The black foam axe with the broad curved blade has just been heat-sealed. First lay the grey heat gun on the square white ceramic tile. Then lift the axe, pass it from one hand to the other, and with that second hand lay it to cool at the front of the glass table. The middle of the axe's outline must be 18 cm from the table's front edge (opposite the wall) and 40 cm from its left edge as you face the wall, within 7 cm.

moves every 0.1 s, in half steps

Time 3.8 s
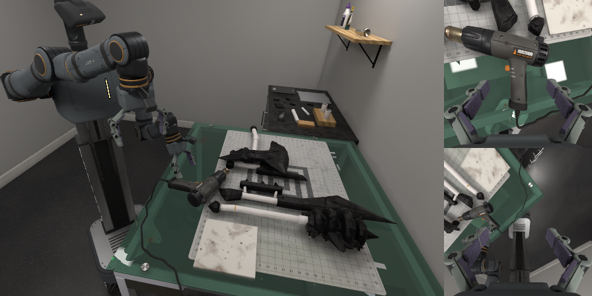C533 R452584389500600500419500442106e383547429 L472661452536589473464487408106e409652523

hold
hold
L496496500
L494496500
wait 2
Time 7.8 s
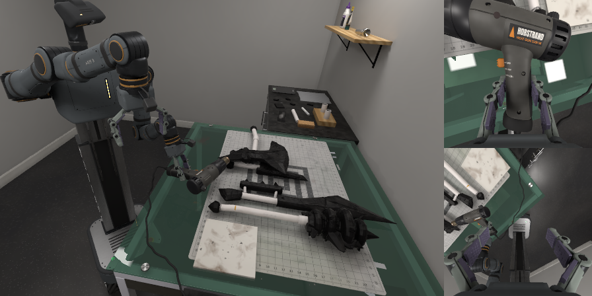C533 R452584389500600500419500442106e383547429 L470664452534590473464486408043e406652522

L500438502
L498462502
hold
hold
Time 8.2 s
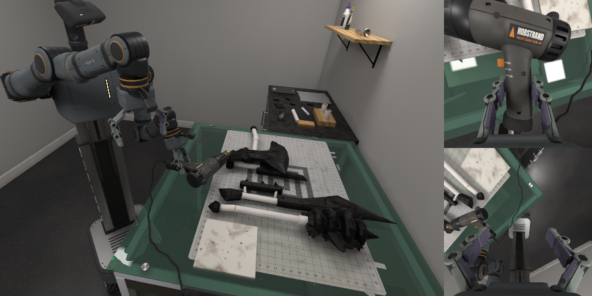C533 R452584389500600500419500442106e383547429 L470655452534590473464486408043e408651518

hold
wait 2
L498492502498500494500
L500492502
hold
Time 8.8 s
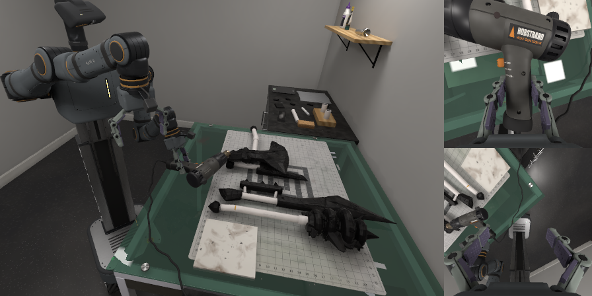C533 R452584389500600500419500442106e383547429 L470655452535590473464486408043e407651518

hold
hold
L504488496500504496500
L512480486500506494500
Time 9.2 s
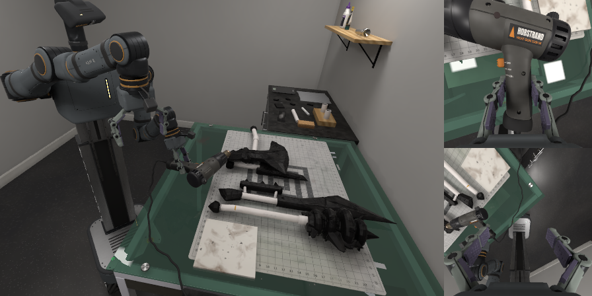C533 R452584389500600500419500442106e383547429 L470655452535590473464486408043e408652518

L525464467500512494500
L541450451500518494500
L554438433500526496500
L562432420498530496500
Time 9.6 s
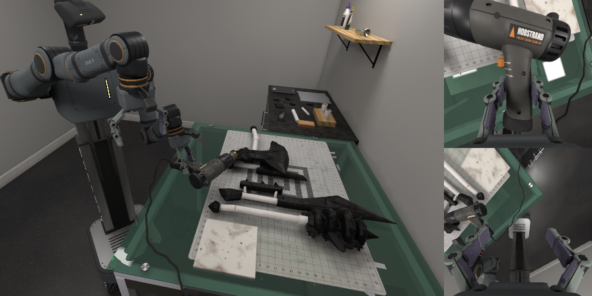C533 R452584389500600500419500442106e383547429 L476649444533590470455487412043e422650512

L566432410498534496500
L566434404498536494500
L561442398498538494500
L559452394496538494500
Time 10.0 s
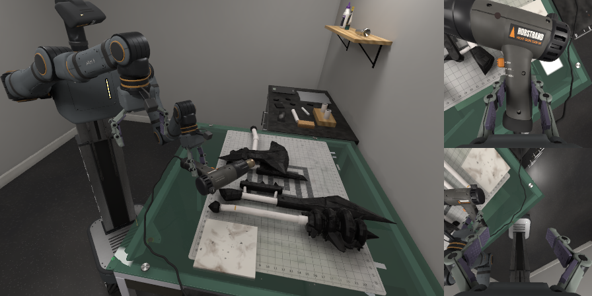C533 R453584389500600500419500442106e383547429 L488639428525590465437487423043e440641500

L553466391496540494500
L549482389496542494500
L541502389496544494500
L533522389496544494500
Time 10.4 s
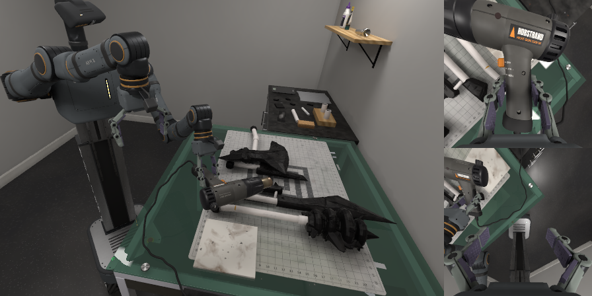C533 R453584389500600500419500442106e383546429 L498637409515590460420487442043e449630487

L523544395496542496500
L513560402496538496500
L506574418494532496500
L502582436494524494500
